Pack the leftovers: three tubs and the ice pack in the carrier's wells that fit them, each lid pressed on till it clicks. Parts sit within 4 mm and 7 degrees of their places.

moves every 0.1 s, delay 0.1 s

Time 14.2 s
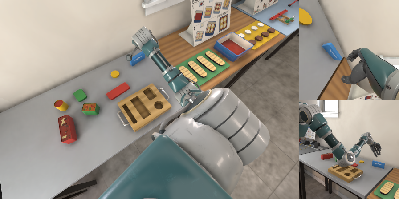C563 R489635404540585535433501574055t515510624i524578625m506583625r490541566l479539560e540618312

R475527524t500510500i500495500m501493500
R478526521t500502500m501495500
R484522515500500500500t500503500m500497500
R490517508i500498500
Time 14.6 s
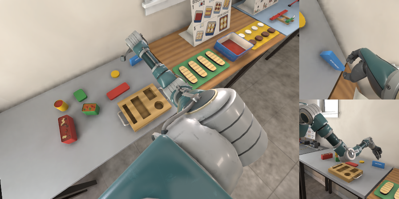C563 R479647414540585535433502574038t515520624i524572625m507573625r490541566l479539560e528616316

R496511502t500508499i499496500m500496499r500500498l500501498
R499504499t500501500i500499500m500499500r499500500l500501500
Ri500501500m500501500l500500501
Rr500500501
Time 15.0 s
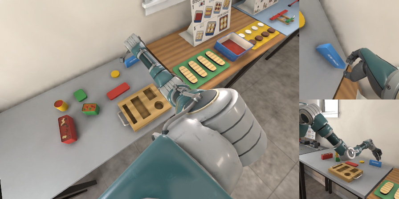C563 R478651416540585534433502574031t515524624i524569625m506570625r490540566l479539559e525616317

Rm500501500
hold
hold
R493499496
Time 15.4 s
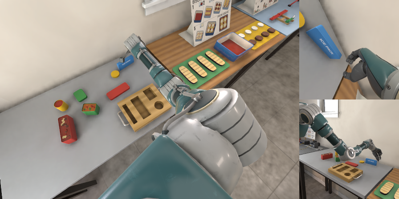C563 R478651416540585535433502574034t515522624i524571625m506572625r490540566l479539560e525616317

R486499492
R475499487501500500500
R469498484
R472498485
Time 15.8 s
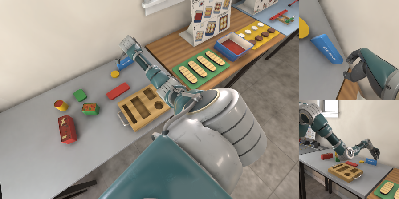C563 R470651412540585535433501574034t515522624i524571625m506572625r490540566l479539560e521616316

R481498490
R492500495
R498500497
hold
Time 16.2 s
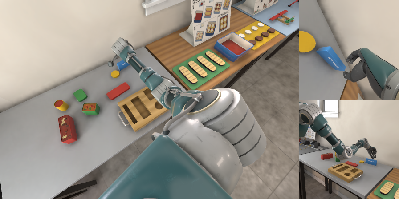C563 R463651409540585535433501574034t515522624i524571625m506572625r490540566l479539560e516617314

hold
hold
R493499495500501500500
R487499492
R484498491
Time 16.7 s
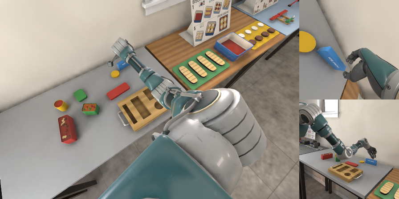C563 R462651408540585535433501574034t515522624i524571625m506572625r490540566l479539560e515617314

R486498492
R492499494
hold
hold
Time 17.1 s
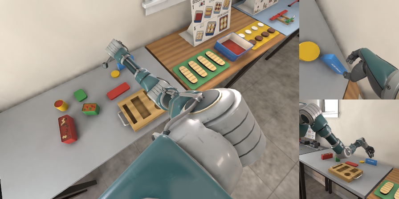C563 R457651406540585535433501575034t515522624i524571625m506572625r490540566l479539560e512617313

hold
hold
R500504498
R500510498
